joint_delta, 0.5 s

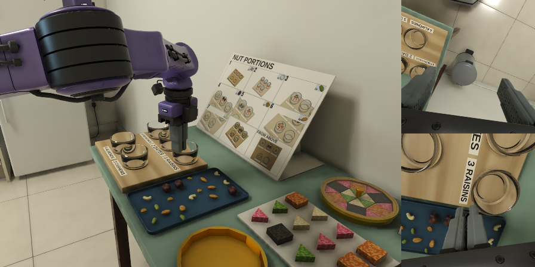R joints 110 47 62 90 76 93 -90, 555 -268 85, 0 -1 -100, 98 18 0, 7. L joints 154 13 38 88 3 -95 65, 492 109 303, 0 0 -100, 0 100 0, 94. Torso joints 683. Base. Camera 138 -782 413, 63 66 -41, 73 -68 3

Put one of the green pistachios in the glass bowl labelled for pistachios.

R423196553235552512492498 L500500500500500500500500 B500500500
